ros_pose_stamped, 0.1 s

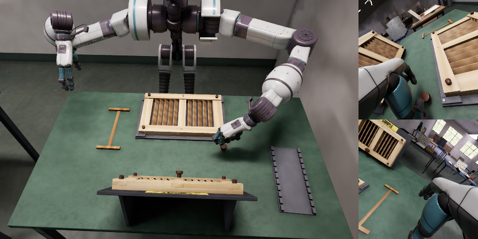R 501 -459 279, 0 0 -100, 100 0 0, 119, tips 21 -14 152, 30 130 154, 6 130 155. L 698 274 64, 0 -5 -100, -34 94 -5, 26, tips 24 -26 133, 25 -91 135, 9 -54 93. Base. Camera 1401 80 1055, -64 -3 -76, -4 100 0
right_pose: {position: {x: 0.5012, y: -0.4588, z: 0.2787}, orientation: {x: 0.707, y: 0.707, z: -0.001, w: 0.002}}
right_gripper: {position: 0.1190}
right_thumb: {thumb_x: 0.0213, thumb_y: -0.0135, thumb_z: 0.1519}
right_index: {index_x: 0.0299, index_y: 0.1296, index_z: 0.1536}
right_middle: {middle_x: 0.0058, middle_y: 0.1303, middle_z: 0.1545}
left_pose: {position: {x: 0.6979, y: 0.2739, z: 0.0635}, orientation: {x: 0.174, y: -0.984, z: 0.024, w: 0.003}}
left_gripper: {position: 0.0263}
left_thumb: {thumb_x: 0.0237, thumb_y: -0.0259, thumb_z: 0.1335}
left_index: {index_x: 0.0250, index_y: -0.0909, index_z: 0.1352}
left_middle: {middle_x: 0.0088, middle_y: -0.0543, middle_z: 0.0927}
base: {forward: 0.0000, left: 0.0000, turn_left: 0.000}

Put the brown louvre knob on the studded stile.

right_pose: {position: {x: 0.5015, y: -0.4591, z: 0.2793}, orientation: {x: 0.707, y: 0.707, z: -0.001, w: 0.002}}
right_thumb: {thumb_x: 0.0213, thumb_y: -0.0134, thumb_z: 0.1520}
right_index: {index_x: 0.0300, index_y: 0.1295, index_z: 0.1536}
right_middle: {middle_x: 0.0057, middle_y: 0.1302, middle_z: 0.1545}
left_pose: {position: {x: 0.6976, y: 0.2734, z: 0.0430}, orientation: {x: 0.175, y: -0.984, z: 0.022, w: -0.003}}
left_gripper: {position: 0.0266}
left_index: {index_x: 0.0254, index_y: -0.0912, index_z: 0.1352}
left_middle: {middle_x: 0.0088, middle_y: -0.0544, middle_z: 0.0923}
